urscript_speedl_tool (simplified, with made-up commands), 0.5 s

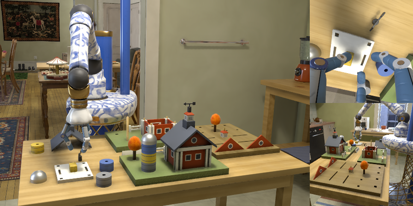R -264 421 1189, -1 100 0, 99 1 13, 45, tips 0 -31 147, 26 15 147, -27 15 146. Base. Camera 488, 0 21 98, 100 -2 0

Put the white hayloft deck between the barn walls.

speedl(in_tool([-0.060, -0.003, 0.048, -0.02, -0.01, -0.41]), a=5)
rq_move(174)
set_thumb([0.000, 0.000, 0.000])
set_index([0.000, 0.000, 0.000])
set_middle([0.000, 0.000, 0.000])
set_base([0.000, 0.000, 0.000])
